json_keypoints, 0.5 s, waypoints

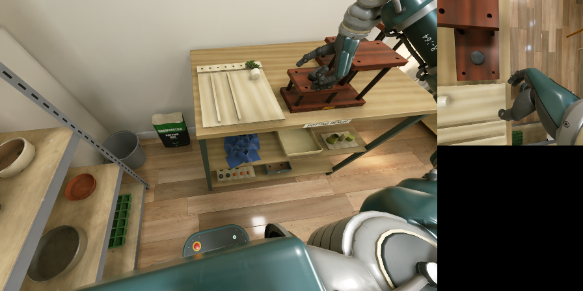R 485 -371 1014, 47 41 -78, -47 -63 -62, 69, tips 15 5 124, 24 89 126, 7 89 126, -10 40 66, -22 39 60. Base. Camera 120 -19 1302, 52 -10 -85, -20 -98 0
{"arm": {"points": [428.9, -421.1, 1108.0, 506.1, -343.4, 1041.9, 464.5, -399.5, 987.0], "thumb": [15.2, 5.2, 124.2], "index": [23.6, 89.2, 125.7], "middle": [6.5, 88.7, 125.5], "ring": [-9.8, 40.2, 65.7], "little": [-21.5, 39.4, 59.5]}, "base": [0.0, 0.0, 0.000]}

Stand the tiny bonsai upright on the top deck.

{"arm": {"points": [544.6, -344.6, 1096.1, 558.2, -271.5, 991.9, 527.5, -351.7, 969.5], "thumb": [15.3, 5.0, 124.2], "index": [23.6, 89.1, 125.7], "middle": [6.6, 88.6, 125.5], "ring": [-9.8, 40.3, 65.3], "little": [-21.4, 39.5, 58.8]}}
